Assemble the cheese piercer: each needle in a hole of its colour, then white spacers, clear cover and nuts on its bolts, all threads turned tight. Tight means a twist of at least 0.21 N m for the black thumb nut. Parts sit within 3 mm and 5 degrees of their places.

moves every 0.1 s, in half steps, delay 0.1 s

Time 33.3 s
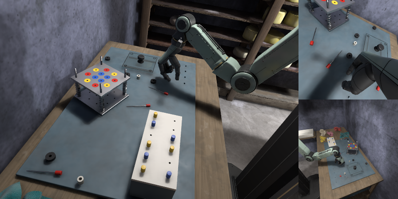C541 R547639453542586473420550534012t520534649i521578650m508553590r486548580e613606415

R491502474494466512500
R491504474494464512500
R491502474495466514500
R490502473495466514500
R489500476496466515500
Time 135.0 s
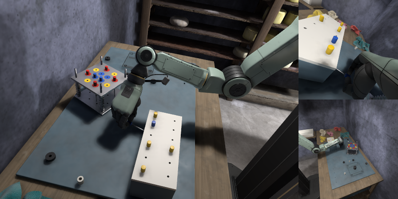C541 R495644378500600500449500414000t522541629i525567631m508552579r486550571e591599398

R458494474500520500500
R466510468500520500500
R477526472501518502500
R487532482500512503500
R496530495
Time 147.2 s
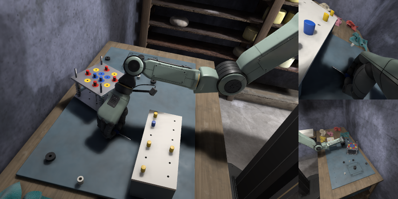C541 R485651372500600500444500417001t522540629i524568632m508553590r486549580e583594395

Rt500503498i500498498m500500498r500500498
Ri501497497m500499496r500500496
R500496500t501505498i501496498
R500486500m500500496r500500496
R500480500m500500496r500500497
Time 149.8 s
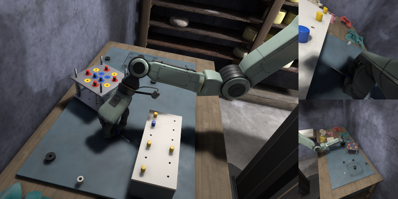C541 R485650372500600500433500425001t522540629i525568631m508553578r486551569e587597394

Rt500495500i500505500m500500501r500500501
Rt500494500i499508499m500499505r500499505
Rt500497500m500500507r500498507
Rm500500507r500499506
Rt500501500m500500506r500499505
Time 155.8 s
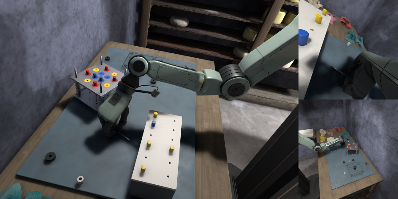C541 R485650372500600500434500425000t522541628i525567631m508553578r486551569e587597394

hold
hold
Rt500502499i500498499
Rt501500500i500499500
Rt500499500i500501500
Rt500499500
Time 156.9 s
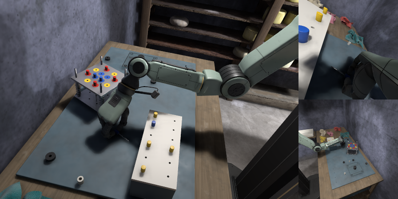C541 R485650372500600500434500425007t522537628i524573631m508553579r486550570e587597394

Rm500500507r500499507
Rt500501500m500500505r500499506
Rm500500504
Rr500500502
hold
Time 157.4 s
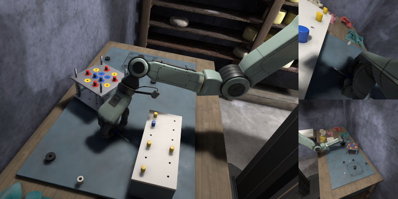C541 R485650372500600500434500425010t522536628i523577630m508552589r486548579e587597394

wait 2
R500492500
R500478500
R500464500
R502454499
R502454499
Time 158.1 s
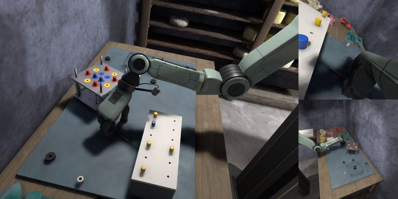C541 R485646372500600500434500425010t522536628i523577630m508552589r486548580e587597394

R500460500
R498472501
hold
hold
hold
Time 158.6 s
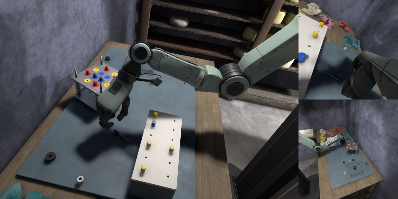C541 R485637372500600500434500425010t522536628i523577630m508552589r486548580e586596394

hold
R502514499t500499500i500501500
R503530500500498500500
R503540500500496500500
R501542502500496500500
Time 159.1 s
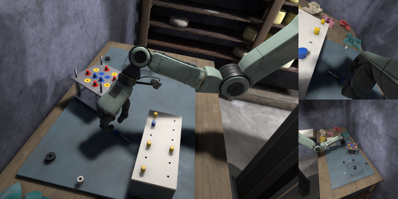C541 R485641372500600500434500424011t522535628i523578630m508552589r486548580e586596394

R500540500
R500532500
R502524499
R500516500
R500508500
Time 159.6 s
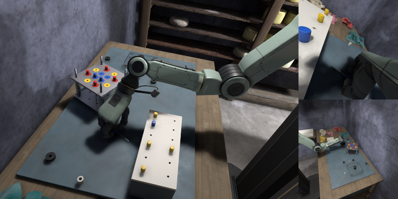C541 R485650372500600500436500424011t522535628i523578630m508552589r486548580e586596394

hold
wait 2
Rt500503500i500497500
Rt500505500i500495500
hold
Ri501495500
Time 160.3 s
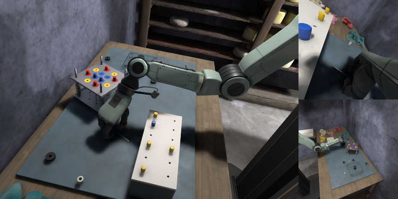C541 R485651372500600500435500424006t522539628i524575630m508552589r486548580e587597394

Ri501495500
Rt500501500i501495500
Rt500502500i500495500
Rt500503500i500495500
Rt500500499i500499499
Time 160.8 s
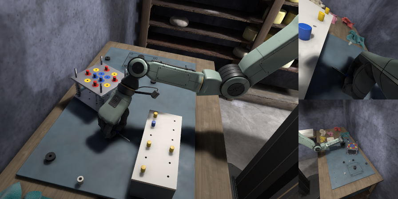C541 R485651372500600500435500424000t522541629i524568631m508552589r486548580e587597394

Rt500502498i500498498m500500497r500500498
R501496502m500499496r500500496
R501486502t501504499i501497499
R500478500m500500496r500500496
R500474500m500500496r500500497
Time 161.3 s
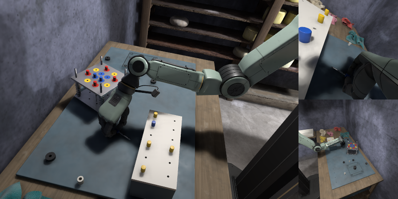C541 R485649372500600500435500424000t522541628i525568630m508552586r486548576e587597394

R500470500i500496498m500500496r500500497
R500460500m500500496r500501497
R499474498500502500500t500504499r500501497
R499506498500504500500
R499530498499504498500m500501498r500501498
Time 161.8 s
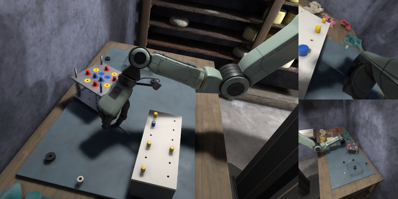C541 R485642372500600500435500424000t522542628i525568631m508552579r486549571e586596394

R500534500
R498528501
R500524500
R500516500
R502508499
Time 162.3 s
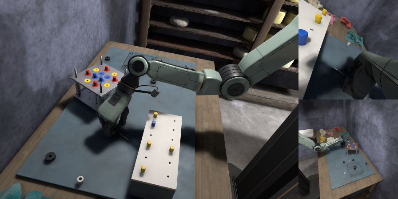C541 R485650372501600500434500425000t522542628i524568631m508553578r486550569e587597394

R500502500
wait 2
Rt500502499i500498499
Rt500501500i500499500
Rt500499500i500501500
Rt500499500
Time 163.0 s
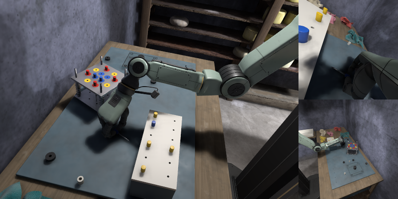C541 R485650372500600500434500425000t522541629i524568631m508553578r486550569e587597394

Rt500499500i500501500
Rt500498500i500502500
Rt500495500i499505500m500500501r500500501
Rt500494500i499508500m500499506r500499505
Rt500497500m500500507r500499507
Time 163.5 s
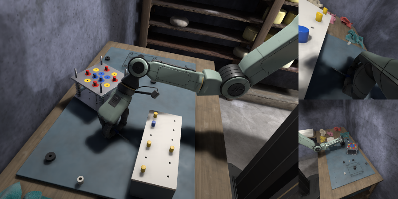C541 R485650372500600500434500425005t522538629i524571631m508553578r486550569e587597394

Rm499500507r500499507
Rm499500506r500499505
Ri500500499r500499503
Rr500500502
Rm500500501r500500501
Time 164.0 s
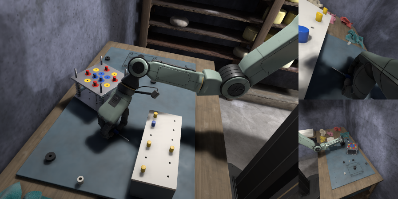C541 R485650372500600500434500425010t522535629i523578630m508552589r486548579e587597394

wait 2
R500492500
R500478500
R500464500
R502454499
R500452500
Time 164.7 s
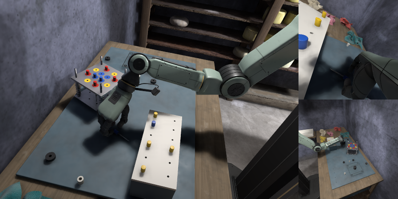C541 R485646372500600500434500425010t522535629i523578630m508552589r486548579e587597394

R500460500
R500472500
hold
hold
hold
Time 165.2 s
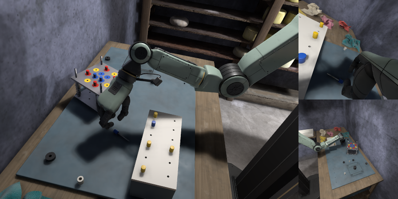C541 R485637372500600500434500425010t522535629i523578630m508552589r486548579e586596394

hold
R498514501500498500500t500499500i500501500
R498530501501494502500
R500540503501492502500
R501542502500492500500
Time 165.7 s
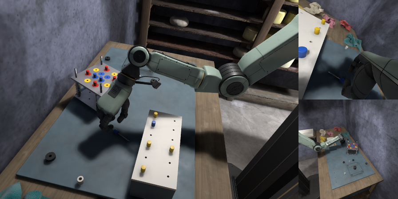C541 R485641372500600500436500423011t522535629i523578630m508552589r486548579e585596394

R500538500
R498532501
R500524500
R500516500
R500508500
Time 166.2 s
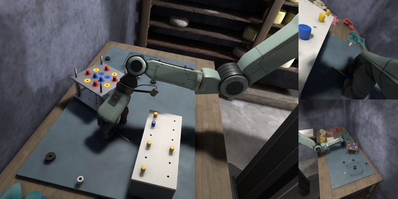C541 R485650372500600500438500422012t522535629i523578630m508552589r486548579e585595395

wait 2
Rt500502500i500498500
Rt500505500i500495500
hold
Ri500495500
Ri500495500
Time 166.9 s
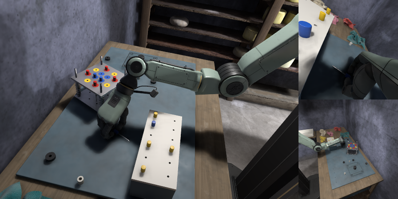C541 R485651372500600500438500422006t522539629i524575631m508552589r486548579e585596395

Rt500501500i500495500
Rt500501500i500495500
Rt501503500i501495500
Rt500504500i500499500
Rt500501499i500499499
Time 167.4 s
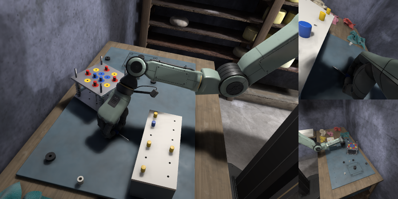C541 R485651372500600500438500422001t522540629i524568631m508552589r486548579e585596395

Rt501502498i501496497m500500497r500500497
Rm500500496r500500496
Rt501504498m500500496
R500492500t500504499i500497499m500500496r500500497
R500482500m500500496r500500497
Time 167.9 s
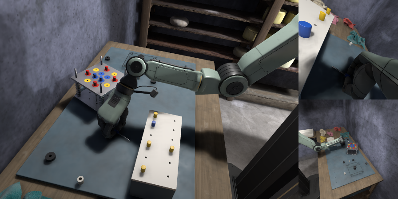C541 R485651372500600500438500422000t523541628i525567630m508552585r486548576e585596395

R500478500m500500496r500500497
R500478500m500500496r500501497
R500472500
R500468500500502500500i501496498m500501498r500501498
R500474500500506500500
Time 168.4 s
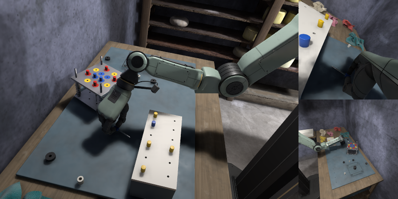C541 R485645372500600500438500422000t522542628i524568631m508552579r486549571e585595395

R502486499500508500500r500501498
R502510499500506500500
R502532499499504498500
R502536499
R500526500500502500500
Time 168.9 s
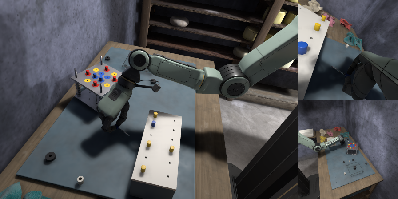C541 R485645372500600500434500425000t522542628i525568631m508553578r486551569e586596394

R500522500
R502518499
R502510499
R500504500
hold
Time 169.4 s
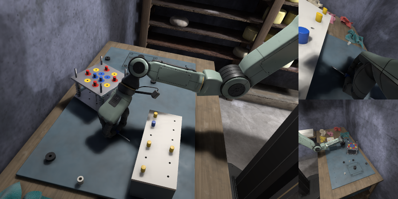C541 R485650372500600500433500426000t522542628i525568631m508553578r486551569e587597394

hold
Rt500502499i500497499
Rt500501500i500499500
Rt500499500i500501500
hold
Rt500499500
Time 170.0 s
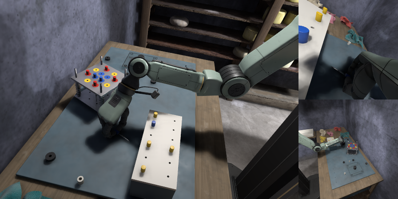C541 R485651372500600500433500426001t522541629i525568631m508553578r486551569e587597394

Rt500499500i500501500
Rt500497500i500503500
Rt500494500i499508500m500499503r500499503
Rt500495500m500499507r500499506
Rt500498500m500500507r500498507
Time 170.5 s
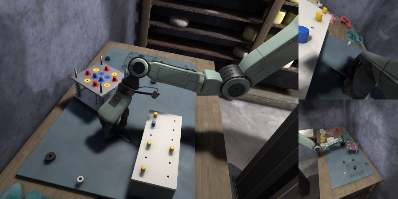C541 R485650372500600500433500426006t522537629i524573631m508553579r486550570e587597394

Rm500500507r500499506
Rr500499504
Rm500500503r500500503
R500498500
hold
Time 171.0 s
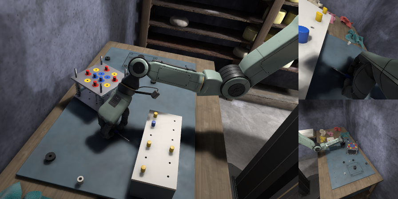C541 R485650372500600500433500426010t522535629i524577631m508552589r487548579e587597394

hold
R500498500
R500486500
R500472500
R500458500
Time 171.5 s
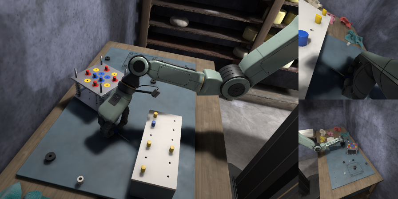C541 R485648372500600500433500426010t522535629i524577631m508552589r487548579e587597394

R500452500
R500456500
R500466500
R500480500
hold
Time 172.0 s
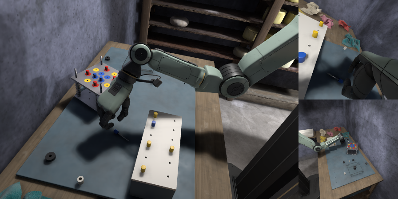C541 R485637372500600500433500426010t522535629i524577631m508552589r487548579e586596394

hold
hold
R500516500500496500500t500499500i499501499
R498532501500492500500
R498540501500492500500i500501500
R498540501500492500500
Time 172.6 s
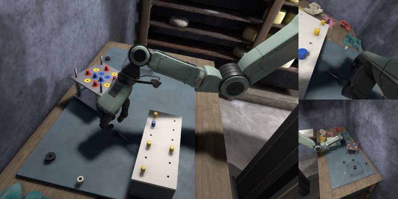C541 R485640372500600500435500424011t522535629i523578630m508552589r487548579e585596394

R498538501
R501532502
R503524500
R500516500
R500508500
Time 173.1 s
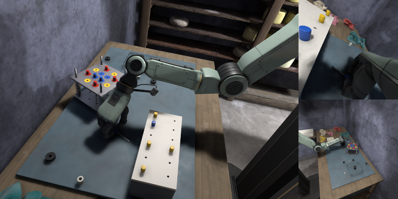C541 R485650372501600500438500421012t522534629i523578631m508552589r487548579e585595395

R500502500
hold
hold
Rt500502500i500498500
Rt500505500i500495500
Ri500495500
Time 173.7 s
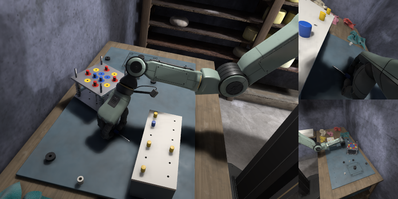C541 R485651372500600500438500421010t522536629i523577631m508552589r487548579e585595395

Ri501495500
Ri501495500
Ri501495500
Rt500502500i500495500
Rt500503500i500495500
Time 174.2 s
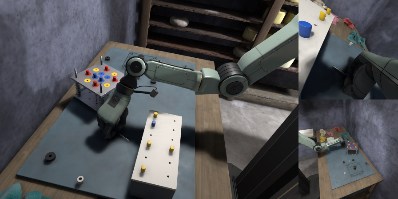C541 R485651372500600500438500421002t522540629i525569631m508552589r487548579e585595395

Rt501500500i500499500
Rt501502499i501498498m500500499r500500499
R500500500t501503498i501497497m500500496r500500496
R500492500
R500482500t500504498i500496498m500500496r500500496
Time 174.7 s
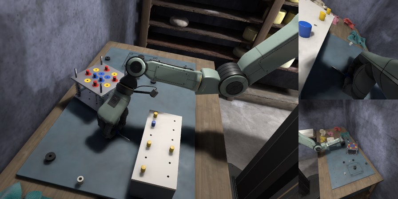C541 R485651372500600500438500421000t522540629i525567630m508552586r487548577e585595395

R500478500i500496499m500500496r500500497
R500478500m500500496r500500497
R500472500m500500496r500501497
R500468500500502500500
R500474500500506500500m500501497r500501498
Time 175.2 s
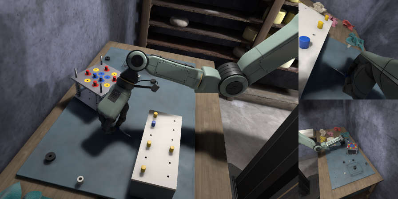C541 R485644372500600500438500422000t522541628i525567631m508553580r486549572e585595395

R502486499500508500500
R502510499500506500500r500501498
R502532499500504500500
R500536500
R500526500500502500500
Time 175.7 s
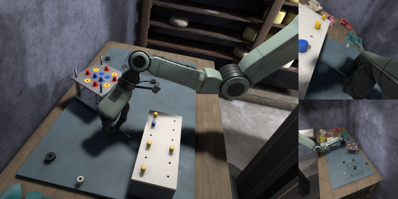C541 R485646372500600500434500425000t522541628i525567631m508554578r486550569e586596394

R500520500
R502518499
R502512499
R500504500
hold
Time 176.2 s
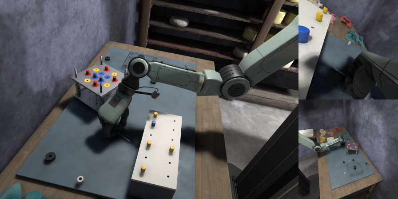C541 R485651372500600500433500425000t522541628i525567631m508554578r486550569e587597394

hold
Rt500502499
Rt500501500i500499500
Rt500499500i500501500
hold
Rt500499500i500501500
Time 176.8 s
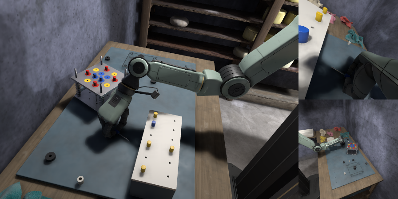C541 R485650372500600500433500425001t522540628i524568631m508554578r486550569e587597394

Rt500499500i500501500
Rt500497500i499503500
Rt500493501i499508500m500499503r500499503
Rt500495500i499508499m500499507r500499506
Rt501498500m500499508r500499507
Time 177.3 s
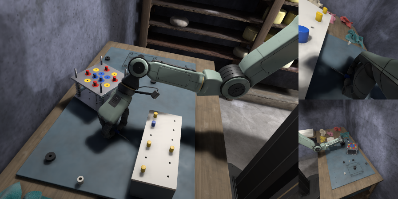C541 R485650372500600500433500425009t522535629i524574631m508553580r487550571e587597394

Rt501502500m500500507r500499506
Rr500499504
Rt500501500m500500503r500500503
hold
Rr500500501
hold
R500496500
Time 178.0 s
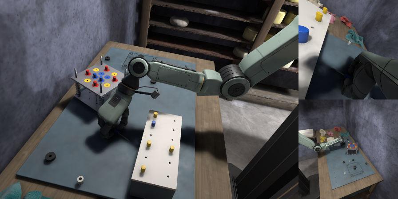C541 R485650372500600500433500425010t522536629i523577630m508552589r487549580e587597394

R500484500
R500472500
R500460500
R500452500
R500456500
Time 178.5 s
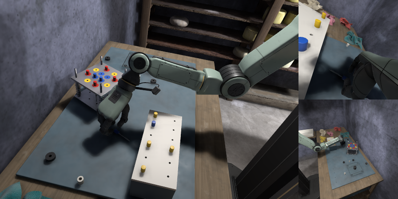C541 R485645372500600500433500425010t522536629i523577630m508552589r487549580e587597394

R500466500
R500480500
hold
hold
hold
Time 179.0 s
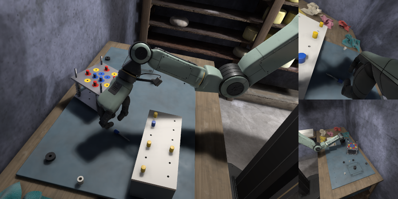C541 R485637372500600500433500425010t522536629i523577630m508552589r487549580e586596394

R500516500500496500500t500499500i500501500
R500530500500490500500
R498538501500488500500
R498542501500488500500
R501540502
